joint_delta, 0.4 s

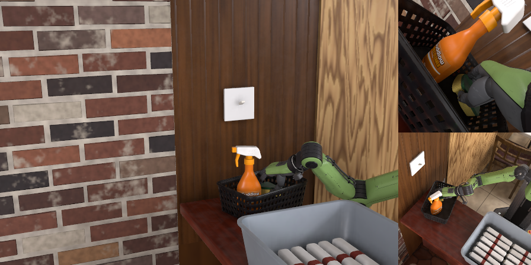R joints 33 49 106 -111 33, 490 -533 54, -8 -35 -93, 57 -79 25, 41, tips 22 49 120, 22 108 123, 4 102 125, -13 118 118. Torso joints 591. Camera 1219 773 600, -32 -92 -22, -94 34 -2

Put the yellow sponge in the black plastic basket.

R508486470490489485t500506497i500500500m500496500r500500500
